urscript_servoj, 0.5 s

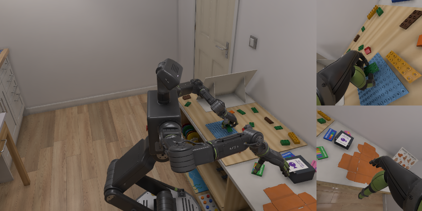R joints -2 117 9 112 100 -53 30, 446 -387 268, 0 0 -100, 100 0 0, 96, tips 15 -12 123, 21 106 124, 4 106 125, -13 107 122, -28 104 102. L joints 69 48 -83 125 37 -98 80, 442 204 56, -4 18 -98, -98 -19 1, 16, tips 17 -25 107, 17 -67 108, 6 -45 63, -10 -43 56, -22 -42 51. Torso joints 332. Base. Camera -6 -1194 1118, 0 85 -52, 100 -3 -5
servoj([-0.0396, 2.0413, 0.1607, 1.9461, 1.7476, -0.9191, 0.5180]) # right
rq_move(0) # right
set_thumb([0.015, -0.012, 0.123]) # right
set_index([0.021, 0.106, 0.124]) # right
set_middle([0.004, 0.106, 0.125]) # right
set_ring([-0.013, 0.107, 0.122]) # right
set_little([-0.028, 0.104, 0.102]) # right
servoj([1.2103, 0.8394, -1.4429, 2.1776, 0.6391, -1.7020, 1.3981]) # left
rq_move(214) # left
set_thumb([0.017, -0.025, 0.107]) # left
set_index([0.017, -0.067, 0.108]) # left
set_middle([0.006, -0.045, 0.063]) # left
set_ring([-0.010, -0.043, 0.056]) # left
set_little([-0.022, -0.042, 0.051]) # left
set_torso([0.332])
set_base([0.000, 0.000, 0.0000])

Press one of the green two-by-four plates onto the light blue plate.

servoj([-0.0384, 2.0405, 0.1596, 1.9472, 1.7463, -0.9186, 0.5189]) # right
servoj([1.1516, 0.8123, -1.4714, 2.1905, 0.5909, -1.7626, 1.5034]) # left
rq_move(252) # left
set_thumb([0.017, -0.027, 0.106]) # left
set_index([0.018, -0.064, 0.107]) # left
set_middle([0.006, -0.045, 0.064]) # left
set_ring([-0.011, -0.043, 0.056]) # left
set_little([-0.021, -0.042, 0.052]) # left
set_base([0.000, 0.000, -0.0002])
